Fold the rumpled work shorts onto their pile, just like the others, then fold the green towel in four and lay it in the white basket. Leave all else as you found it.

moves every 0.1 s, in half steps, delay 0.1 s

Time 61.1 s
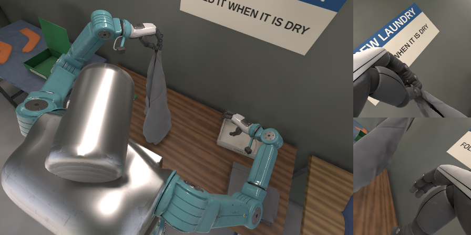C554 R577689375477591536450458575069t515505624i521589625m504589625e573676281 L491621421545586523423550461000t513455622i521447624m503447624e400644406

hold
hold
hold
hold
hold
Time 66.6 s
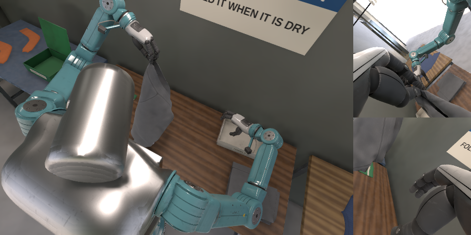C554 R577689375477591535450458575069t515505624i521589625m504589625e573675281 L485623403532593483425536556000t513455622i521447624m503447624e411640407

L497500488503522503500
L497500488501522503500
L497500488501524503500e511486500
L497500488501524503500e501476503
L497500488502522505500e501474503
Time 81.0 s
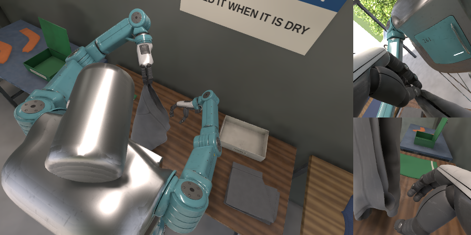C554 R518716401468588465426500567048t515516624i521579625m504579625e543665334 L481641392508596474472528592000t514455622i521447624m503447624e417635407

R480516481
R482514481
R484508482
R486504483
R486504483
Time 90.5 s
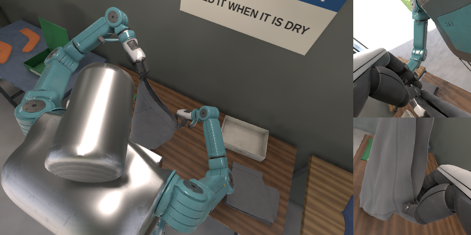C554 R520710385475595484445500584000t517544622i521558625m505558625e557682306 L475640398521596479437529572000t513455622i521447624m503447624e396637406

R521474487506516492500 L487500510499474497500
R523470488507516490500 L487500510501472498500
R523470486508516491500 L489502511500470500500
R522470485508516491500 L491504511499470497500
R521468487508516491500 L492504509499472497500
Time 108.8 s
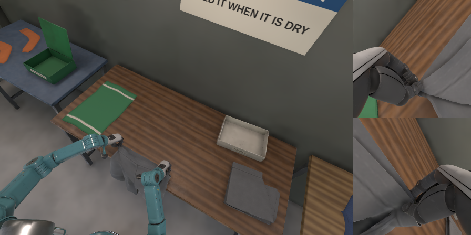C554 R510771345526596495538494592000t517545622i522558626m503554624e500750258 L437771384504600505434506425000t513452621i521451623m506443626e354742336

R524524541495500502500 L520522541496498505500
R526524541495500502500 L520524541498500506500
R525520539497502503500 L520522541498500506500
R516514524 L512514527
R509506510500500500500 L502506512
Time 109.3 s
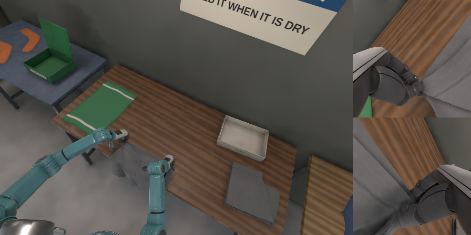C554 R515777355524597490539500592000t517545622i522557626m503554624e496744266 L443777394500600501435501424000t513452621i521451623m506443626e366739337

hold
hold
hold
R503502499 B501500500
L497502501 B506500500
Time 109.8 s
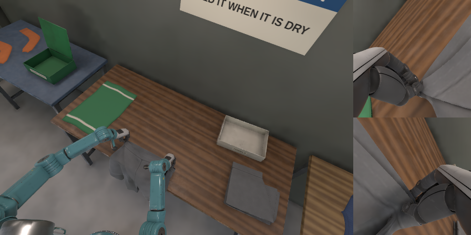C554 R516777357524597490539500592000t517545622i522557626m503554624e496743268 L443777396500600501435501424000t513452621i521451623m506443626e367738337

B515500500
B527500500
B537500500
B546500500
B554500500
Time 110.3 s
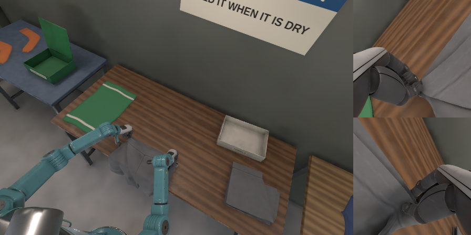C554 R521777366524597490539500592000t517545622i522557626m503554624e501743277 L448777405500600501435501424000t513452621i521451623m506443626e372738346

B560500500
B563500500
B565500500
B565500500
B563500500
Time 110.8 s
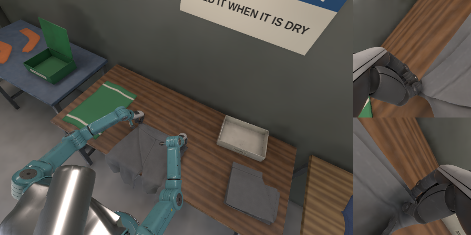C554 R537777395524597490539500592000t517545622i522557626m503554624e516743306 L464777434500600501435501424000t513452621i521451623m506443626e388738375

B560500500
B555500500
B547500500
B539500500
B529500499
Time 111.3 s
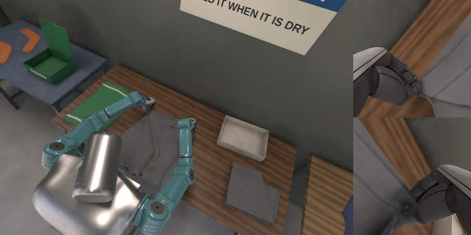C554 R552778423524597490539500592000t517545622i522557626m503554624e532743334 L479777462500600501435501424000t513452621i521451623m506443626e403738403

B518500499
B508500500
hold
hold
hold
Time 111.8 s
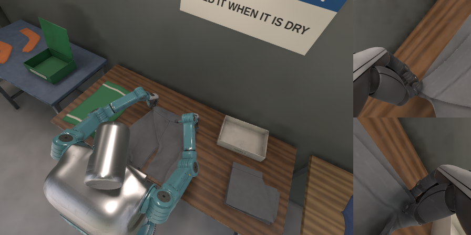C554 R556777431524597490539500592000t517545622i522557626m503554624e536743342 L484777470500600501435501424000t513452621i521451623m506443626e408738411

hold
R505508509501500503500 L505508509500500500500
R510516517 L510516517
R513522521502500505500 L512522523
R513524521502500505500 L511524524
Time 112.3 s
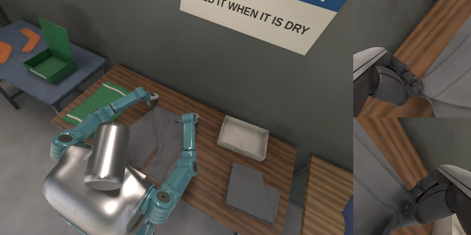C554 R557779432523597490539500592000t517545622i522557626m503554624e535742343 L485778471501600501435501424000t513452621i521451623m506443626e410737411

R514522519502500505500 L510522524
R513522521503500503500 L510522522
R513522521503500503500 L510522522500500500500
R514524519502500505500 L511524524
R516522520502500505500 L511522524
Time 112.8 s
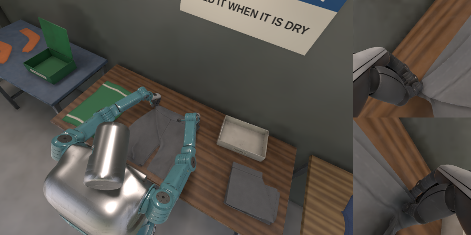C554 R560784438519598492539500592000t517545622i522557626m503554624e532737347 L488784477501600500435501424000t513452621i521451623m506443626e418734410

R514522519503500503500 L510520522499500502500
R508514512503500503500 L505514513
hold
hold
hold
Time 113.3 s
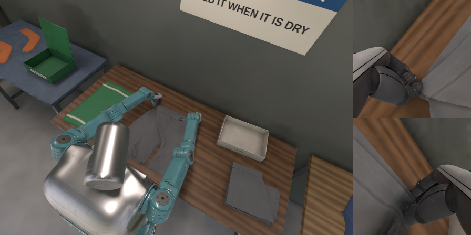C554 R562788441516599493539500592000t517545622i522557626m503554624e529730352 L490788481500600500435500424000t513452621i521451623m506443626e430726408

hold
L499504502t507473484i498517491
Rt501521490i498480491m501494497 Lt505483491i499510495m498511494
Rt499502499i499493497m501500500 Lt503501500i500498500m498503497
Rt499490502i500501499m501505501 Lt502513503i500490502m498499499
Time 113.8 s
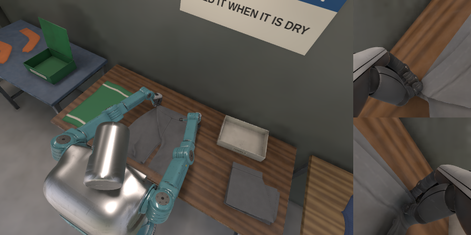C554 R562788441516599493539500592000t516545622i519558626m503554624e529730352 L490788481500600500435500424000t513452621i522451623m505442627e431725408

Rt499489502i502501499m501505501 L497500501t503515504i500489503m500499499
Rt499489502i501502500m501505501 Lt503515503i500490502m500498499
Rm500502500 L501500498t501507502i499493502
Rt500498500 Lt500501500i499498500m500499500
Rt500498500i500503500m500503500 Lt500502500i499498500m500497501
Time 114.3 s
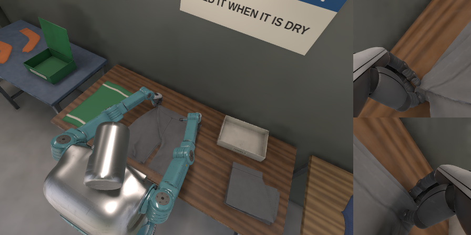C554 R562788441516599493539500592012t515533624i521560625m504560625e529730352 L490788482500600500436500424014t515468625i521438626m504440625e431725408

R500498500t500497500i500504500m500504500 L500498500t500503499i500498499m500495500
Ri500503500m500503500 L500496500t500502500i500498500m500497500
R500496500t500494500i500506500m500506500 L500496500t500506500i500494500m500494500
R500496500t500497500i500503500m500503500 L500496500t500503500i500497500m500497500
R500494500t500495500i500505500m500505500 L500494500t500505500i500495500m500495500
